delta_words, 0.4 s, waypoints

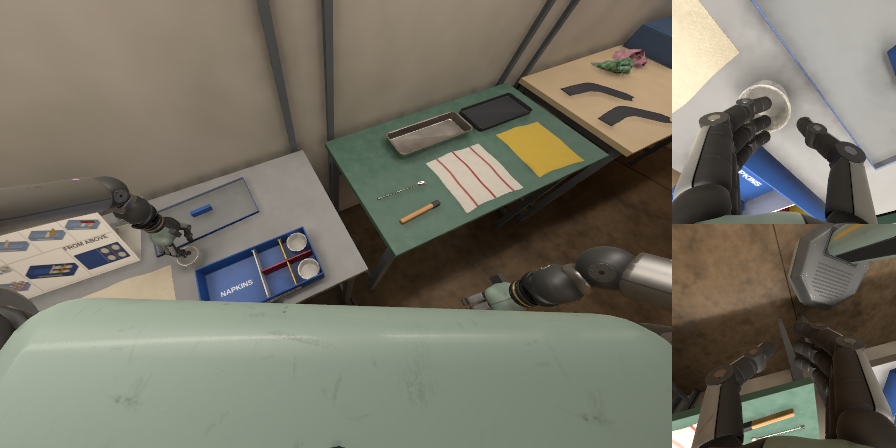R 405 682 98, -14 99 -4, -94 -15 -30, 21, tips 0 -20 144, 23 19 146, 0 19 146, -23 19 147. L -536 743 318, 1 100 0, 26 0 97, 30, tips 0 24 145, 23 -23 147, 0 -23 147, -23 -23 146. Base. Camera 823, 0 88 47, 100 0 0

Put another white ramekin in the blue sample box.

R right 0 tipaway 0 open 1t500500500i500499500m500500500r500500500 L right 2 down 39 near 1 tipaway 0 close 1i500500500m500501500r500500500 B500500500
